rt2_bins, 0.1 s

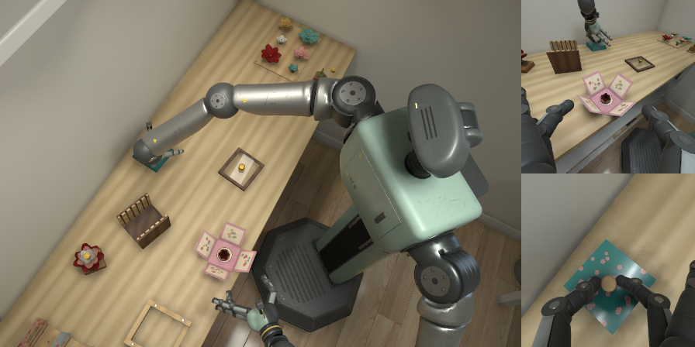R 565 -548 45, -8 -50 -86, -99 16 -1, 18, tips 0 -18 145, 23 102 129, 0 18 147, -23 102 129. L 442 56 191, 4 -90 -44, -100 -5 0, 94, tips 0 57 145, 23 -103 129, 0 -55 147, -23 -99 133. Base. Camera 628 201 1494, -25 -33 -91, -92 38 12

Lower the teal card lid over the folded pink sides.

0 128 128 128 128 128 128 250 128 130 126 128 126 130 128 123 126 128 126 130 128 128 128 128 128 128 63 128 128 128 128 128 128 128 128 128 128 128 128 128 128 128
